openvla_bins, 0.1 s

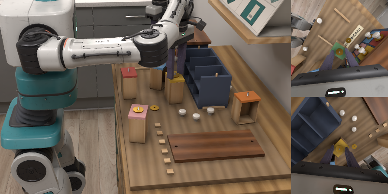R 106 -87 1310, -2 86 51, -67 37 -64, 46. L 54 -230 1549, -2 86 51, 60 -40 69, 46. Base. Camera 724, 2 -86 -51

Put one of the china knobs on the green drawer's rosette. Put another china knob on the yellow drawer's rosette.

128 127 127 128 128 128 92 128 128 128 128 128 128 91 128 128 128
